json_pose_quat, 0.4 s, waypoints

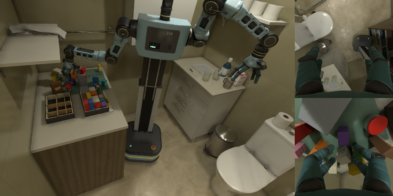R -36 -688 114, -6 -23 -97, 96 -29 1, 43, tips 19 -30 131, 19 30 131, -19 30 131, -19 -30 131. L 325 465 459, 0 0 -100, 0 -100 0, 112, tips 19 66 131, 19 -66 131, -19 -66 131, -19 66 131. Base. Camera 1070 -127 863, -77 8 -64, -1 99 13
{"right": {"position": [-0.036, -0.688, 0.114], "rotation": [0.074, 0.798, 0.590, -0.096], "gripper": 0.043, "thumb": [0.019, -0.030, 0.131], "index": [0.019, 0.030, 0.131], "middle": [-0.019, 0.030, 0.131], "ring": [-0.019, -0.030, 0.131]}, "left": {"position": [0.325, 0.465, 0.459], "rotation": [0.000, 1.000, 0.000, -0.001], "gripper": 0.112, "thumb": [0.019, 0.066, 0.131], "index": [0.019, -0.066, 0.131], "middle": [-0.019, -0.066, 0.131], "ring": [-0.019, 0.066, 0.131]}, "base": [0.000, 0.000, 0.000]}

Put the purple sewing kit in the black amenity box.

{"right": {"position": [-0.037, -0.687, 0.068], "rotation": [0.070, 0.802, 0.585, -0.098], "gripper": 0.044, "middle": [-0.019, 0.031, 0.131]}, "left": {"position": [0.326, 0.465, 0.459]}}
